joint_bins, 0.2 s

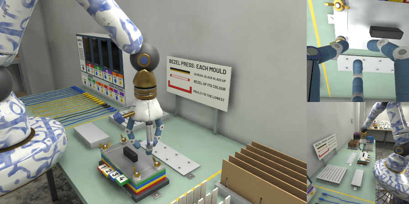R joints 35 26 0 115 0 39 -105, 396 -230 119, -1 1 -100, 34 94 1, 35, tips 0 -25 147, 23 12 146, -21 12 146. Torso joints 573. Base. Camera 96 -732 473, 51 78 -35, 83 -55 -2

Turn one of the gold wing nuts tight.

141 139 139 112 117 132 80 64 128 128 128 128 128 128 128 128 128 128 128 128 128
